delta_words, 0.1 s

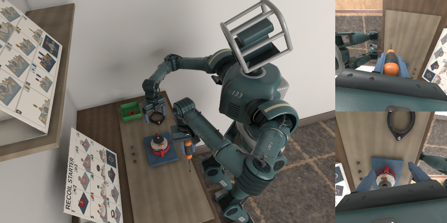R -151 885 947, -1 100 0, 84 1 55, 92. L 8 747 602, 2 100 -4, -99 2 -12, 29. Base. Camera 1030, -6 67 74, 100 10 0

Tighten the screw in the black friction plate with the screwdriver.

R left 6 down 4 away 51 ccw 8 L left 31 away 48 ccw 1 close 28
